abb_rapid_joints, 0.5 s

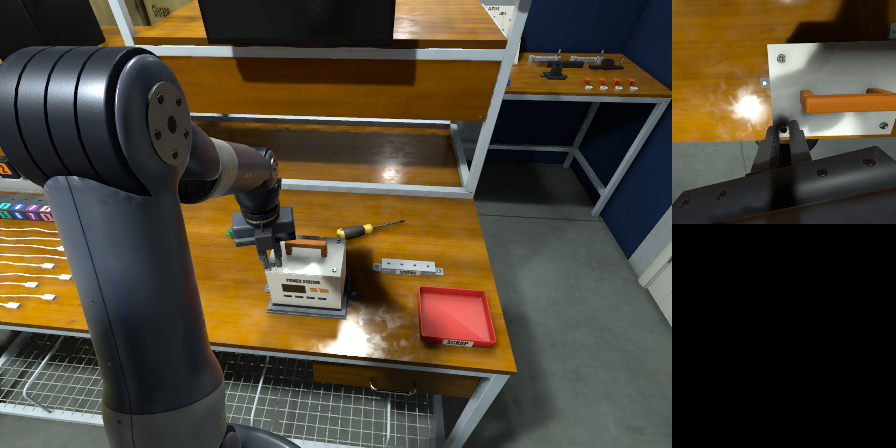R joints -3 28 97 0 56 167, 459 19 152, -2 0 -100, 27 -96 0, 16. Torso joints 575. Base. Camera -9 -187 710, 72 11 -68, 13 -99 -3
MoveAbsJ [-2.7,27.8,96.9,-0.2,56.3,166.9], vmax, fine, tool0;
g_MoveTo 15.5;
Set_torso [575.3];
Set_base [0.0,0.0,0.0];

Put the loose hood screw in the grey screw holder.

MoveAbsJ [-2.7,27.9,96.8,-0.3,56.3,167.3], vmax, fine, tool0;
g_MoveTo 1.0;
Set_base [-0.1,0.0,0.0];
